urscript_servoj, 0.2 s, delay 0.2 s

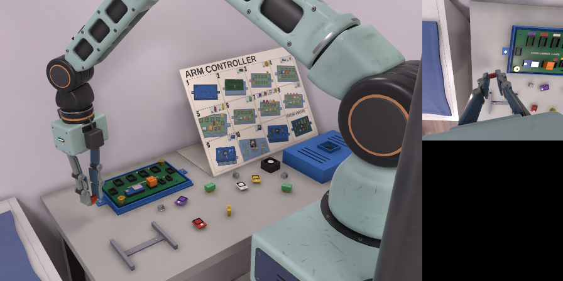R joints -9 56 19 81 -22 46 17, 579 208 80, 1 0 -100, 32 -95 1, 20. Torso joints 407. Base. Camera -209 448 598, 72 -52 -45, -59 -81 -1
servoj([-0.1544, 0.9780, 0.3308, 1.4092, -0.3918, 0.8065, 0.2971])
rq_move(219)
set_torso([0.407])
set_base([0.000, 0.000, 0.0000])

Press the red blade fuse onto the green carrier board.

servoj([0.1203, 0.9770, 0.4771, 1.4584, -0.5420, 0.8383, -0.4286])
rq_move(255)
set_base([0.000, 0.000, -0.0001])
